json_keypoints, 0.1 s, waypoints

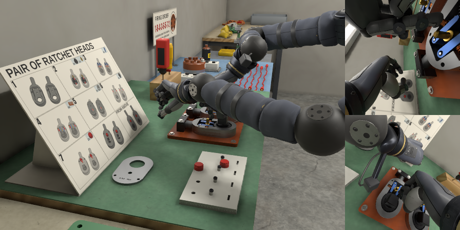R 504 -144 57, 4 14 -99, 96 -29 0, 0, tips 21 44 81, 17 47 124, 6 44 74, -10 41 66, -22 38 59. L 664 -171 60, 68 -25 -69, 10 96 -26, 5, tips 18 -33 106, 18 -62 108, 7 -44 74, -10 -40 66, -22 -39 59. Base. Camera 681 778 422, -6 -93 -37, -100 6 0
{"right": {"points": [499.3, -159.9, 175.3, 494.4, -140.7, 56.6, 513.5, -146.5, 56.5], "thumb": [20.9, 44.3, 80.8], "index": [17.5, 47.4, 124.4], "middle": [6.0, 43.6, 74.3], "ring": [-9.7, 40.5, 66.2], "little": [-22.2, 38.5, 59.3]}, "left": {"points": [581.8, -141.1, 142.6, 664.7, -159.3, 56.9, 662.4, -183.0, 63.2], "thumb": [18.0, -33.1, 106.4], "index": [17.8, -61.7, 108.3], "middle": [6.7, -43.7, 73.9], "ring": [-9.6, -40.4, 66.0], "little": [-21.7, -39.4, 59.1]}, "base": [0.0, 0.0, 0.000]}

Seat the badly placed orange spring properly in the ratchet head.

{"right": {"points": [498.5, -156.9, 169.6, 492.7, -137.6, 50.9, 511.9, -143.3, 50.7], "thumb": [20.8, 44.4, 80.8], "index": [17.3, 48.4, 124.7], "middle": [5.8, 43.9, 74.5], "ring": [-9.8, 39.9, 66.9], "little": [-22.2, 38.5, 59.2]}, "left": {"points": [582.3, -141.3, 143.7, 665.1, -159.2, 57.8, 662.7, -183.2, 64.2], "thumb": [17.6, -31.7, 105.8], "index": [17.7, -61.7, 108.3], "middle": [6.7, -43.1, 73.2], "ring": [-9.6, -40.4, 66.1], "little": [-21.5, -39.1, 59.0]}}
